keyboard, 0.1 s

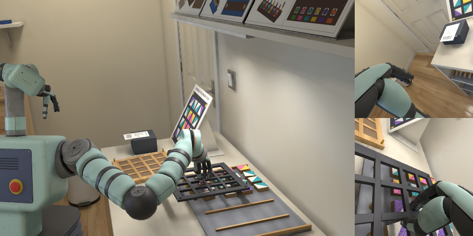R 41 644 1356, 1 100 -1, 48 0 87, 18, tips 14 26 104, 16 53 105, 4 60 105. L -546 442 1645, -1 100 0, -24 0 -97, 81, tips 13 10 103, 18 -89 104, 3 -90 105. Base. Camera 717, -2 29 96, 100 8 0

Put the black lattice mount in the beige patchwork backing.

R> a18 r1 w22 q1 x15
